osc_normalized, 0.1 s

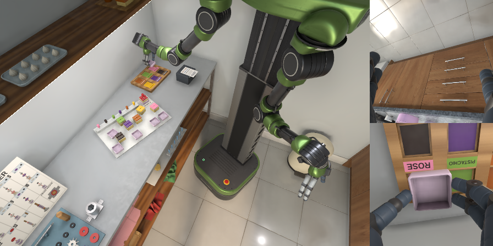R 116 -803 106, 0 1 -100, 95 32 1, 50, tips 0 -34 145, 12 34 146, -12 34 146. L 174 520 214, 21 37 -90, -97 16 -16, 126, tips 0 75 145, 12 -74 147, -12 -74 147. Base. Camera 773 397 1119, -37 -46 -81, -75 66 -3

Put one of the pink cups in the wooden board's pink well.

[-0.024, -0.030, -0.053, 0.000, 0.003, -0.006, 0.43, 0.000, 0.000, 0.000, 0.000, 0.000, 0.000, 0.000, 0.000, 0.000, 0.000, 0.000, 0.000, 0.000, 0.000, 0.000, -1.00, 0.000, 0.000, 0.000, 0.000, 0.000, 0.000, 0.000, 0.000, 0.000, 0.000, 0.000, 0.000]
